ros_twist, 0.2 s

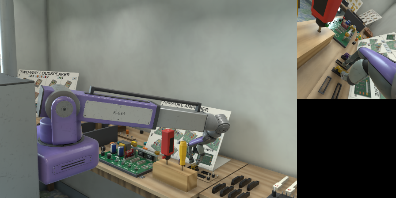R 646 -162 57, 0 0 -100, -1 100 0, 16, tips 14 32 122, 24 63 123, 6 63 123, -8 31 78, -19 32 70. Base. Camera -558 -982 646, 72 67 -21, 69 -73 3

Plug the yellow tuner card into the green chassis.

twist: {linear: {x: 0.001, y: -0.003, z: -0.044}, angular: {x: 0.00, y: 0.00, z: 0.00}}
gripper: {position: 0.016}
thumb: {thumb_x: 0.000, thumb_y: 0.000, thumb_z: 0.000}
index: {index_x: 0.000, index_y: 0.000, index_z: 0.000}
middle: {middle_x: 0.000, middle_y: 0.000, middle_z: 0.000}
ring: {ring_x: 0.000, ring_y: 0.000, ring_z: 0.000}
little: {little_x: 0.000, little_y: 0.000, little_z: 0.000}
cmd_vel: {linear: {x: 0.000, y: 0.000}, angular: {z: 0.00}}
